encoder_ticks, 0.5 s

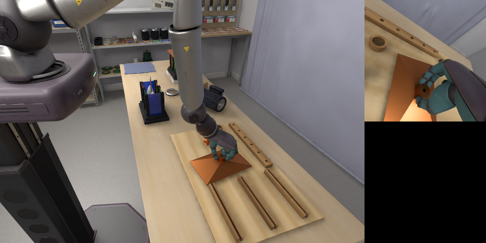R joints -1 73 2 100 6 -30 -5, 556 36 57, 0 0 -100, 100 0 0, 24, tips 15 28 125, 24 67 125, 6 66 126, -10 40 66, -21 39 60. Torso joints 843. Base. Camera 367 -487 578, 7 82 -56, 100 -8 1
2036,2876,2075,3180,2116,1712,1987,24,15,28,125,24,67,125,6,66,126,-10,40,66,-21,39,60,843,0,0,2048

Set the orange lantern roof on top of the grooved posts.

2036,2877,2075,3180,2116,1712,1987,6,17,52,116,22,54,121,5,53,120,-10,40,59,-21,39,54,843,0,0,2048
